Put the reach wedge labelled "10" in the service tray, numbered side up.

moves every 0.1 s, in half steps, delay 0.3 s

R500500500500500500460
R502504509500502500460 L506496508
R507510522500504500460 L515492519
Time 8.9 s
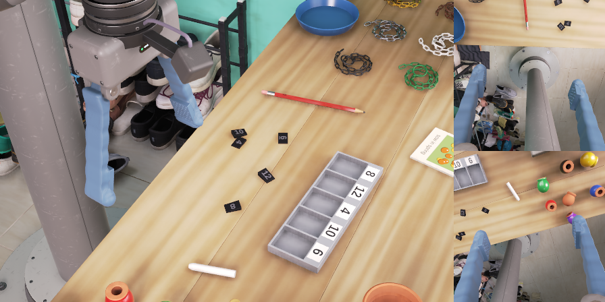C543 R475623374500600500440500420124e394576367 L496615475500600500440500420124e534562548

R516524551500510500500 L532482541
R527536578500516500500 L550470565
R532548601500522500460 L564462584
R536552613500524500460e553524520 L569458593
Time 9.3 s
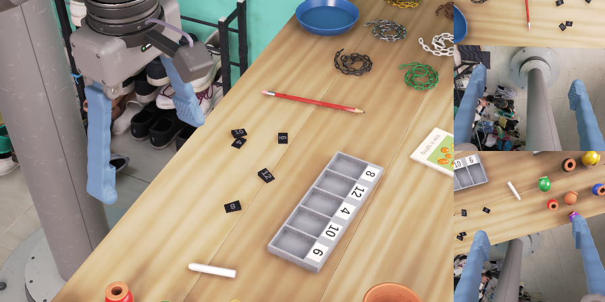C543 R476625378500600500438500422113e395577368 L498613478500600500440500420124e534561552

R537556618500526500460 L563462585
R538558619502526499476 L548470566
R538560619502526499500 L531480544
R538560619502526499500
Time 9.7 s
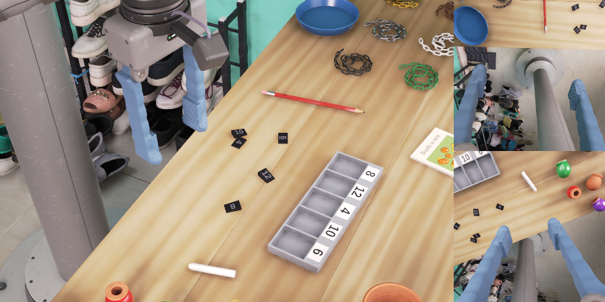C543 R482633395500600500428500430035e403580371 L509607492500600499440499420124e532558571

R537564618500526500500e570534542
R537566618500526500500e569538548
R536570616502526499500e567544552
R536572613502524499500e565544556
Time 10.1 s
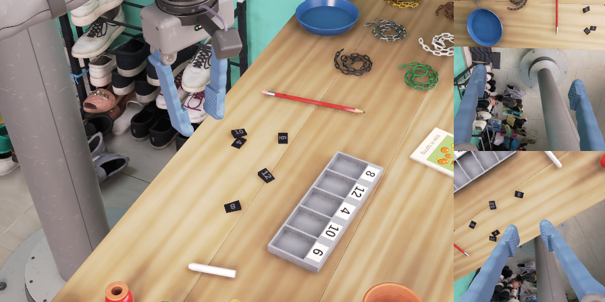C543 R488643414500600500419499442032e414584376 L512605497500600500440500420124e530556577

R534576607502524499500e561546559
R533580603502524499500e557548562
R527572588500522497500e545546556
R521556567500518497500
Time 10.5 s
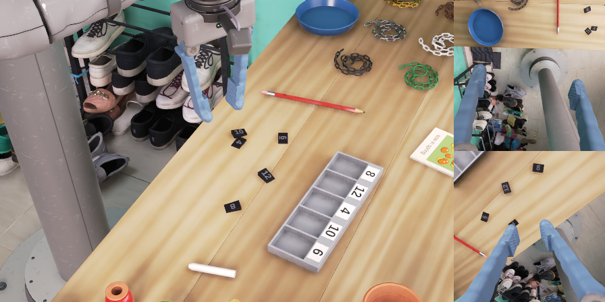C543 R494654433499600500411499454032e425591386 L512605497500600500440500420124e530556577

R513536543
hold
hold
R501502502
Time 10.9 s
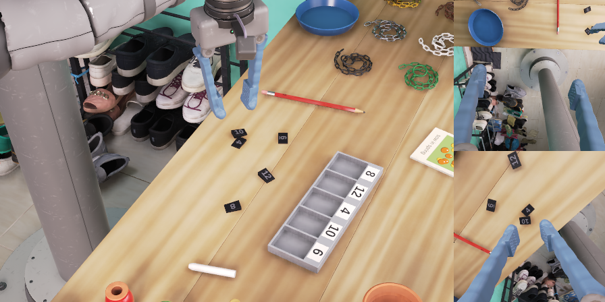C543 R498665445500600500407500464032e432597394 L513605497500600500440500420124e530556577

R501500502500500500500
hold
R500500500
R502504499
R502516499500502500500
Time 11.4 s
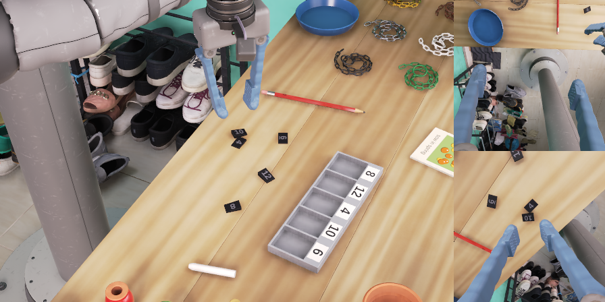C543 R498666446500600500407500464032e432597394 L512605497500600500440500420124e530556577

R502532499
R500550500500504500500
R500562500500506500500
R500556500
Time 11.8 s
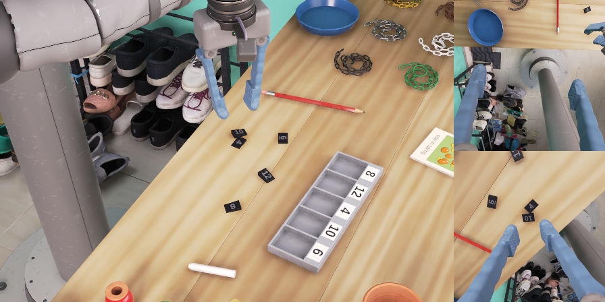C543 R498667446500600500406500465032e432599395 L512605497500600500440500420124e530556577

R500540500
hold
hold
hold
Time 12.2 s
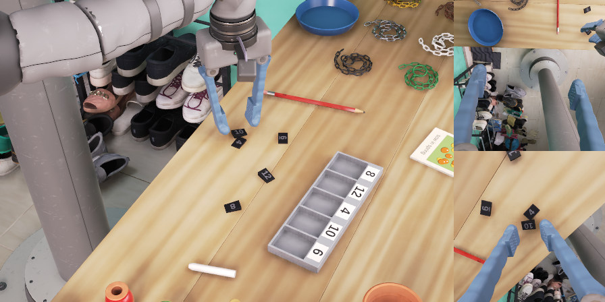C543 R498676446499600500405500467032e431604397 L513605497500600500440500420124e530556577

R500502500500500500495
hold
hold
hold
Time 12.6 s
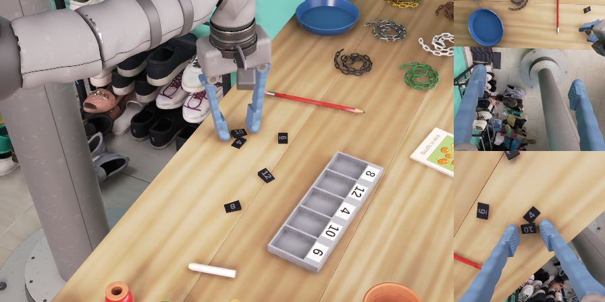C543 R498677446500600500405500467032e431604397 L512605497500600500440500420124e530556577

R500500500500500500488
hold
hold
R500502503
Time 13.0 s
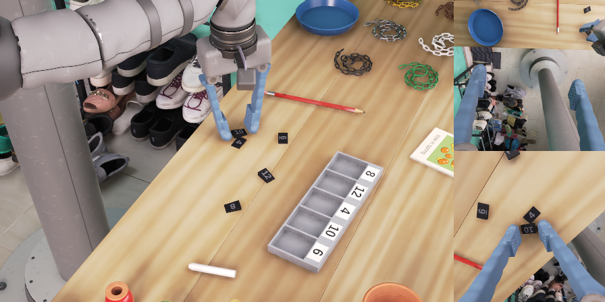C543 R498677446500600500405500467017e431604397 L512605497500600500440500420124e530556577

R498502507
R493502518
R489504528
R487504533
R490504530500500500512
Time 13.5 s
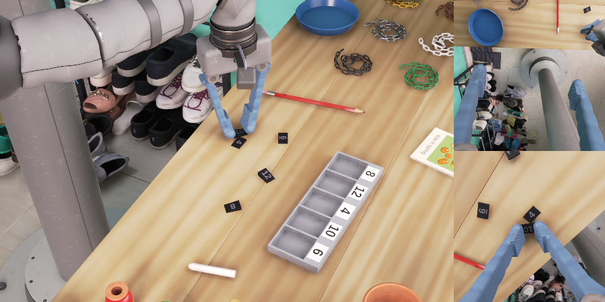C543 R498677446500600500405500467015e431604397 L512605497500600500440500420124e530556577

R493504520
R497506512
hold
R498506504
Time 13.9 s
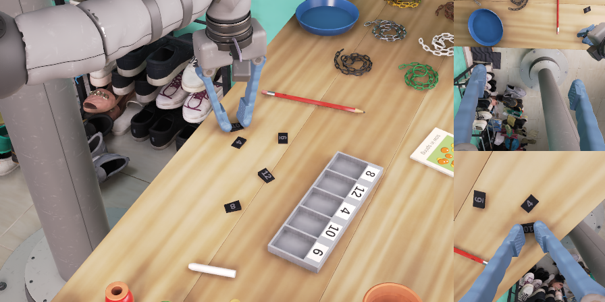C543 R496677451500600499405500467015e432604398 L512605497500600500440500420124e530556577

R498494501
R498486501
R500482500500486500500e499498498
R502484499500464500500
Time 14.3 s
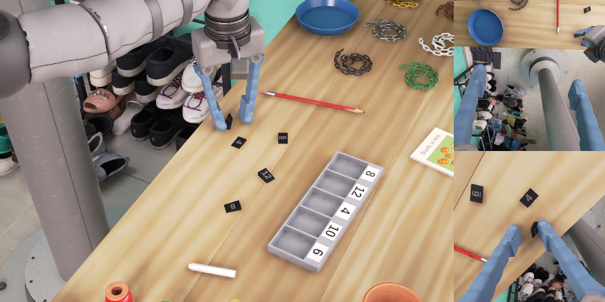C543 R496677452500600500405500468027e433604398 L512605497500600500440500420124e530556577

R503488498500432500500
R503490498500400500500
R502490496500378500500
R502490496500368500500e494516505
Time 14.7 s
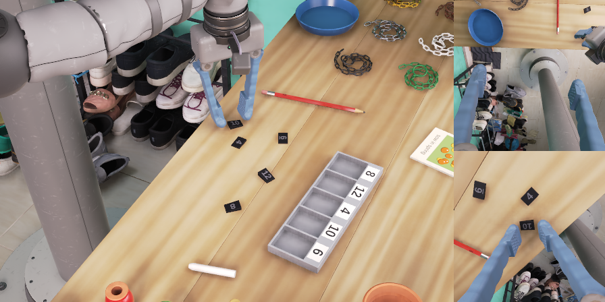C543 R496675452500600500410500457027e432604398 L512605497500600500440500420124e530556577

R502490496500364500500e494518505
R500490497500362500500e495518506
R502490496500374500500e496514505
R500492497500396500500e498512507
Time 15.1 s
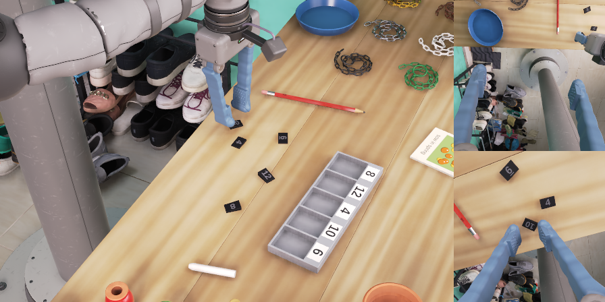C543 R496673451500600500455500411027e431606399 L512605497500600500440500420124e530556577

R500496497498428501500
R500498500498460501500
hold
hold
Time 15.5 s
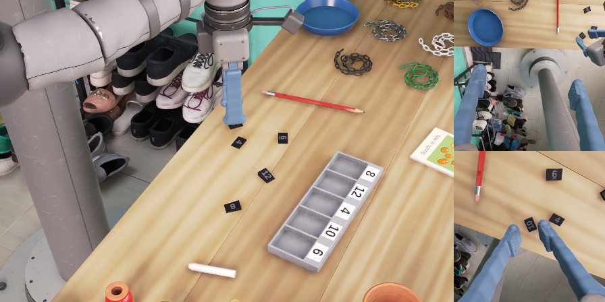C543 R497672451500600500521500402027e431608399 L512605497500600500440500420124e530556577

hold
hold
R502514499502500499496
R503528498
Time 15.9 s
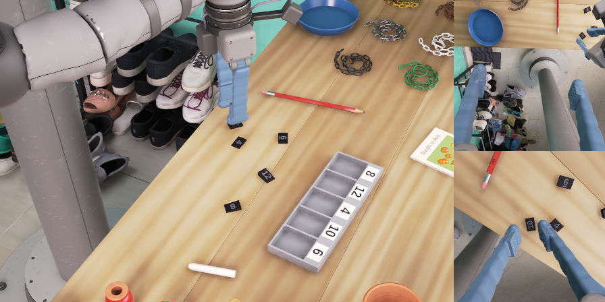C543 R497672451500600500533500406027e431609400 L513605497500600500440500420124e530556577

R503536498
R503532498
R502520499
hold
R500504500
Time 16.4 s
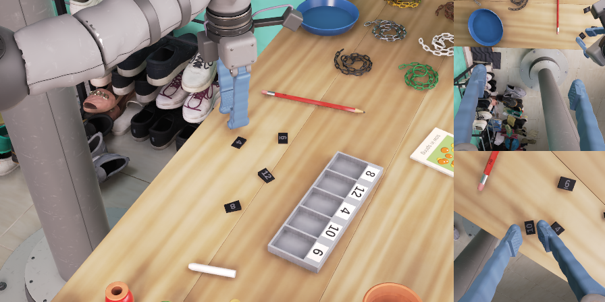C543 R497676450500600501533501406023e430611401 L513605497500600500440500420124e530556577

R500502500
hold
hold
hold
hold
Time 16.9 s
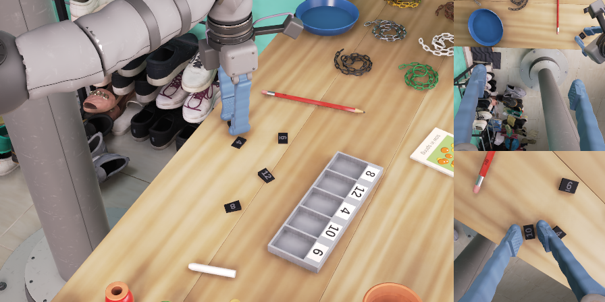C543 R497677450500600500533500406023e430612401 L512605497500600500440500420124e530556577

hold
R500500500500500500487
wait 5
R500498500
R500484500500500500496
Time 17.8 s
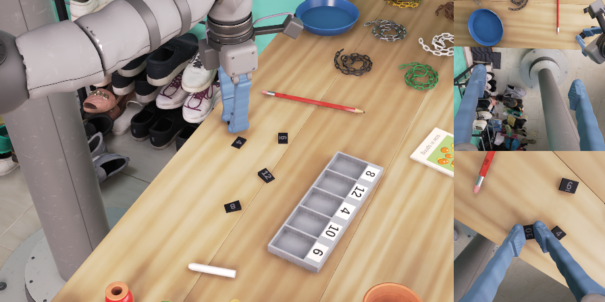C543 R497677450500600500533500406014e430612401 L512605497500600500440500420124e530556577

R502468496500498500500
R513460470500490500500
R527462439500478500500
R541474406500468500500
R550488384500460500500
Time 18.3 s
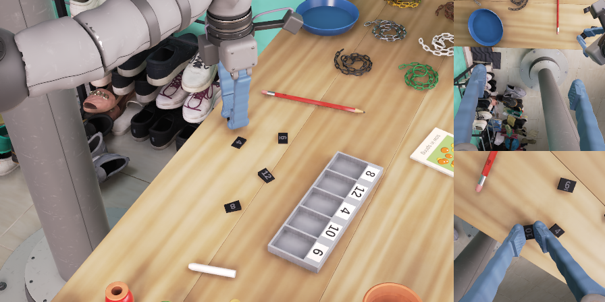C543 R498674449500600500534500406013e430610400 L512605497500600500440500420124e530556577

R556496372499458498500e495498494
R556500366499456498500
R556504366499454498500
R556504366498454497500
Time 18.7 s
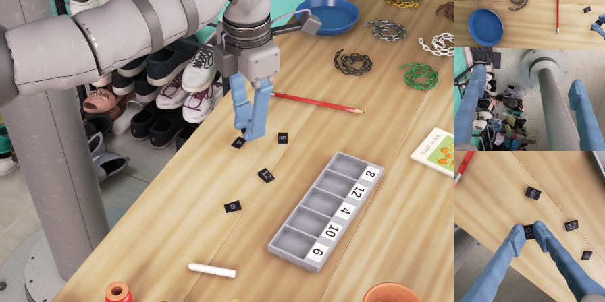C543 R505670433500600501552501415013e430607397 L512605497500600500440500420124e530556577

R556504369498456497500
R553502374498458497500
R544502396496464498500
R533502422496472498500
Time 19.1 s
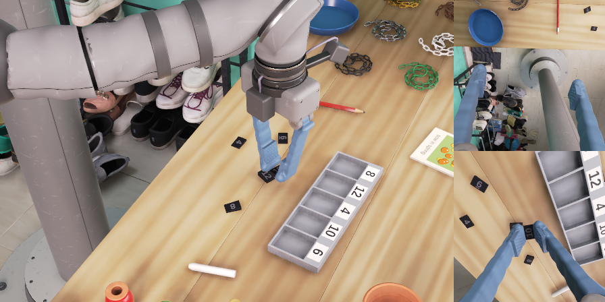C543 R514671411500600501572501431013e432605399 L512605497500600500440500420124e530556577

R520500454
hold
R504500492
hold
